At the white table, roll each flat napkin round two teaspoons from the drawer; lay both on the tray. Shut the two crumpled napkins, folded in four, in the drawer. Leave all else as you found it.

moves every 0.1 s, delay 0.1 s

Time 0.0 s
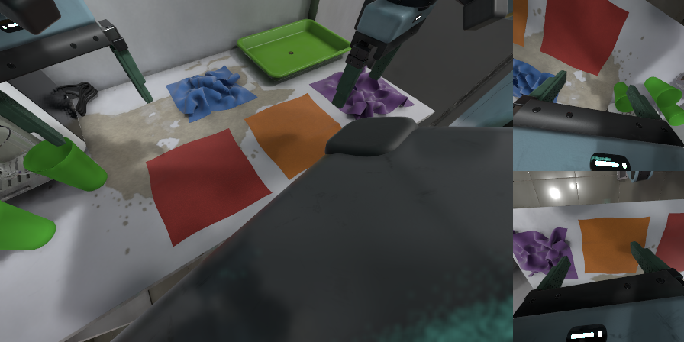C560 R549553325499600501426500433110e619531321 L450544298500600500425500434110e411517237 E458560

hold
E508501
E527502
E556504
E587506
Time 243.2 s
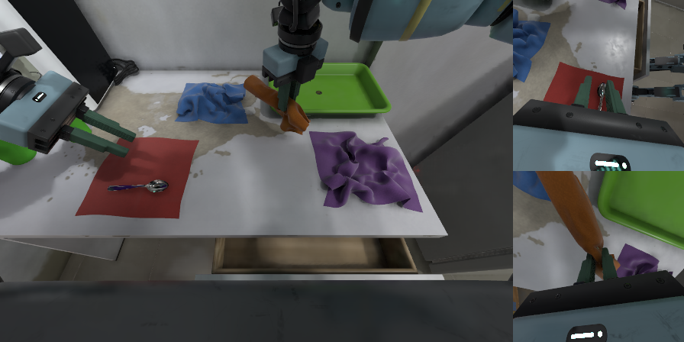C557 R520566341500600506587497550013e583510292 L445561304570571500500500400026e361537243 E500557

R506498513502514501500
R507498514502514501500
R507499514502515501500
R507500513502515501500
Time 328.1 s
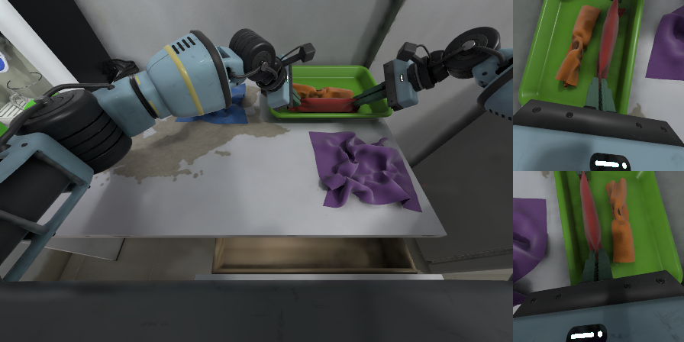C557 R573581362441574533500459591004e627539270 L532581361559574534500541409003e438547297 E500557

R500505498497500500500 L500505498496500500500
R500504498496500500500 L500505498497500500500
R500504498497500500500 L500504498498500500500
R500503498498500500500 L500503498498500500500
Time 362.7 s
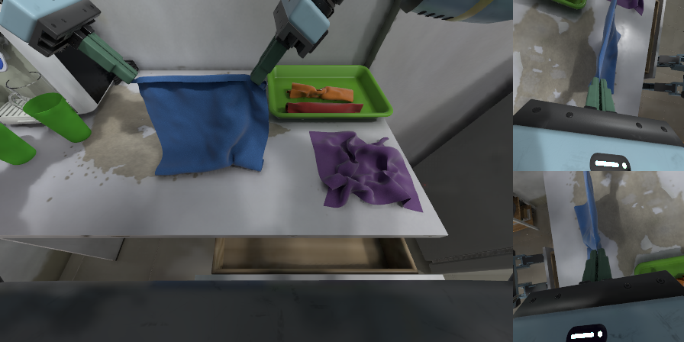C557 R501541332443582496499505600002e593514290 L447541332557582496500495400002e381531273 E500557

R499475523507500500500 L499476523506500501500
R499477526507501500500 L499477526507499500500
R499479527507501500500 L499479527508499500500
R500480527508500500500 L499480527508500501500
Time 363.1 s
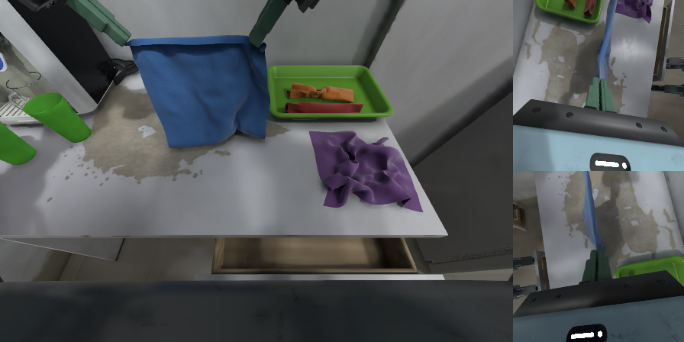C557 R501531343442582504500495600002e587509291 L446531343557582505501505400002e387525279 E500557

R501482525508500500500 L500482525507500501500
R500485522506500500500 L500485521506500500500
R500488518505500500500 L500488518506500500500
R500491513504500500500 L499491513
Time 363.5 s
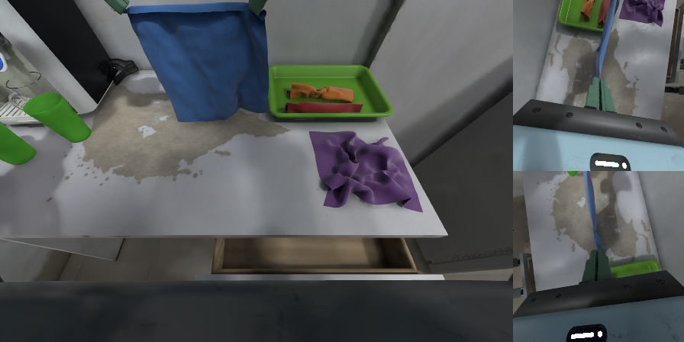C557 R501524353442581512499485599002e580507292 L446524352557581512500515401002e394520283 E500557

R500494508503500500500 L500494508502499500500
L500497504
R500498501 L499499501501500500500
hold
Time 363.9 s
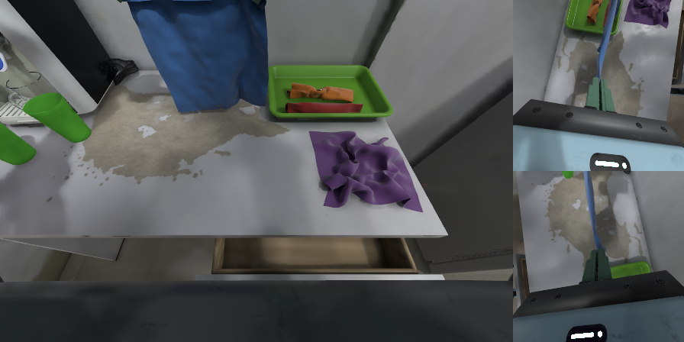C557 R501523355442581514499483598002e578506292 L446522354557581514500517401002e396518284 E500557

hold
hold
R500503498 L500503499
R500505496 L500505497
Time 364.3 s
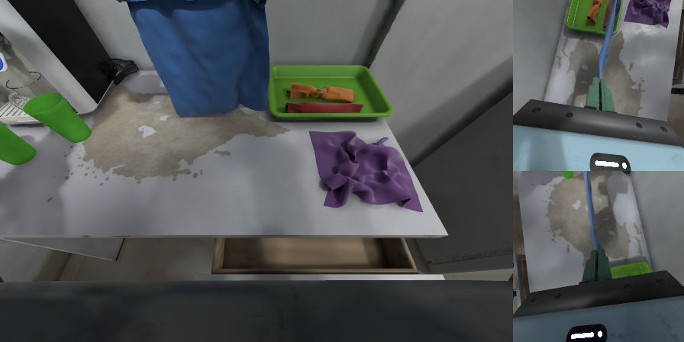C557 R501523354442581514499483598002e579506292 L446523354557581514500517401002e396519283 E500557

R501509494 L500508493
R501512491 L500512490
R500515487 L499515487
R500518484 L499518485
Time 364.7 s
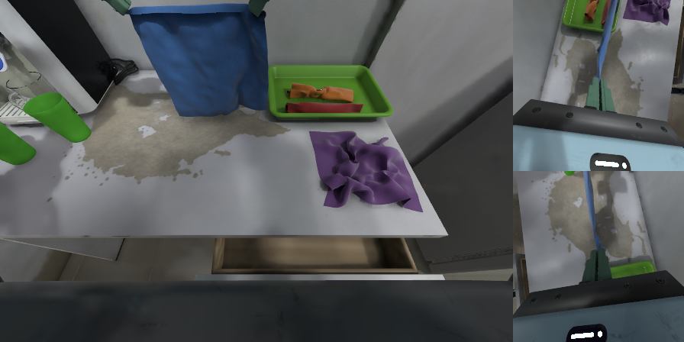C557 R501528350442581514499483598002e584508291 L446528350557581514501517401002e390523281 E500557

R500519483e518503496 L500519483
R501519482e517502496 L500519482500500500500
R501519481 L500519481
R500520480 L500519481
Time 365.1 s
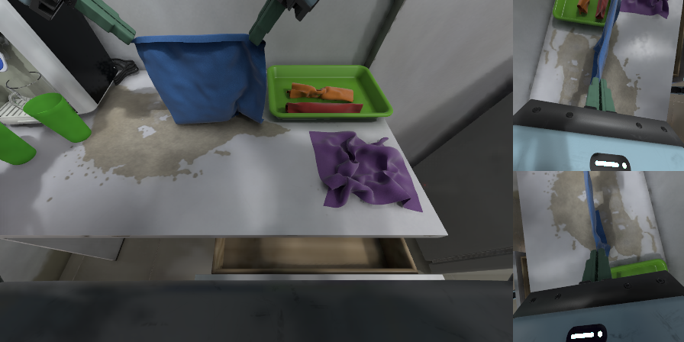C557 R501537343442581514500482598002e592511290 L446537342557581515501517402002e382530275 E500557

R500520480 L500520481
R501519481 L500519480
R501519481 L500519480
R500519480 L499519481
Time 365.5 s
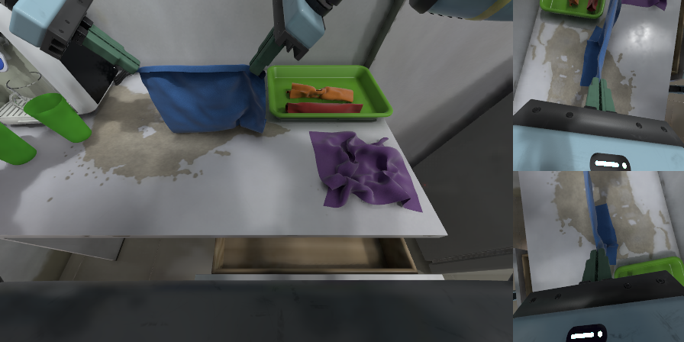C557 R501546334442581514500483598002e598513288 L446545334557581515501517402002e376535268 E500557

R500519480 L499519481
R501518480 L500519480e487505483
R501518480 L500519480e487503482
R500518480 L500517480
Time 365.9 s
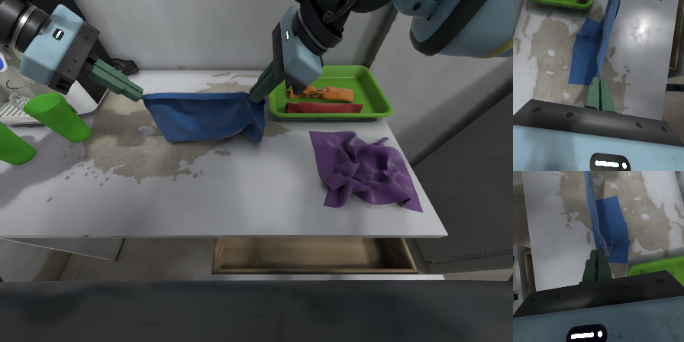C557 R501554325442580514500482598002e603516286 L446554325557581515501517402002e370537260 E500557

R500518479 L500517479
R501518479e507500496 L500518480
R501518480 L499518480
R500518480 L499518479
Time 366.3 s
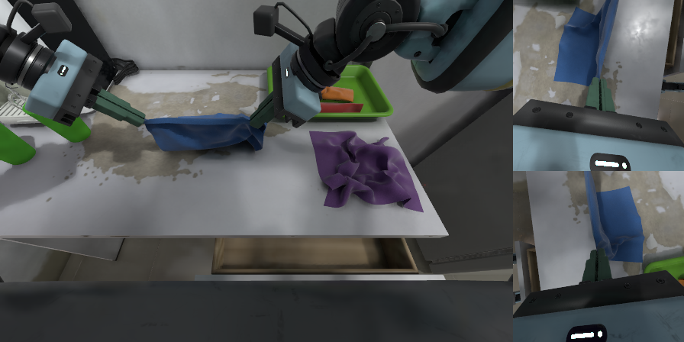C557 R501561316442580514500482598002e606516285 L446562316557581514501517401002e365539253 E500557

R500518479 L500518480
R501517479 L500518480
R501517479499500499500 L500517478
R500515477 L500515477499500500500
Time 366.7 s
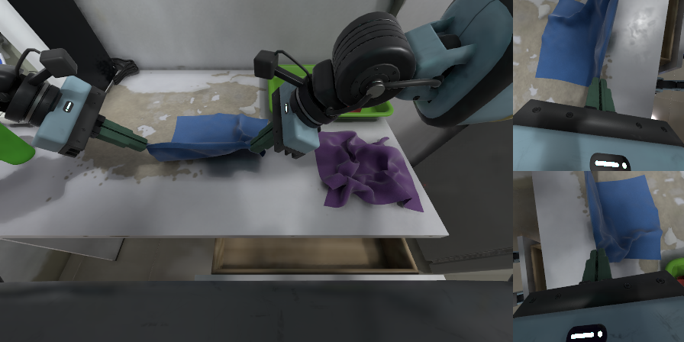C557 R501569307443581514500483599002e608518284 L446569306557581515501517401002e362540245 E500557

R500513476498500500500 L499513476498500500500
R501512475497500500500 L500512475497500500500
R501511474497500500500e500501499 L500512475497500500500
R500511475497500500500 L499511475497500500500
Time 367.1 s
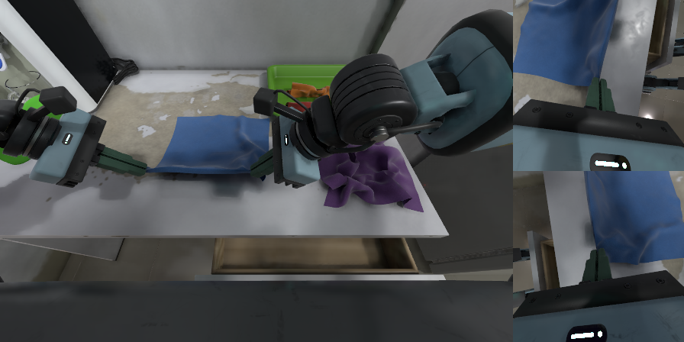C557 R501575296443581511500486599002e608520284 L447575296557581512501514401002e359540237 E500557

R500511476 L499510476
R500510477498500500500 L500510478498501500500
R501508480498500500500 L500509481497501500500
R501507484498500500500e498502501 L500507484
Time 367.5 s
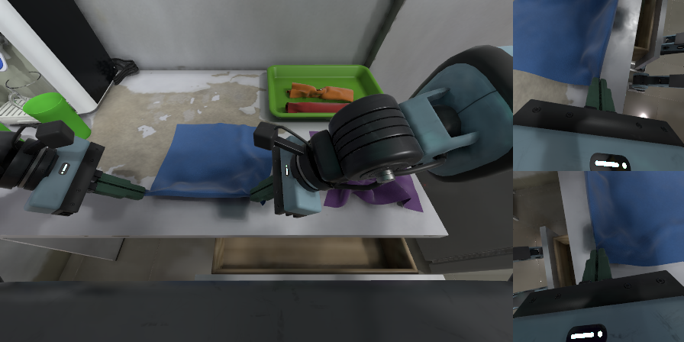C557 R501580286443582508500490599002e608522285 L446580286557581509500510401002e357538230 E500557

R500505489e499500501 L500505488e498495491
R500503493499500500500 L499502493499500501500
R500501496 L499501497
L500502499
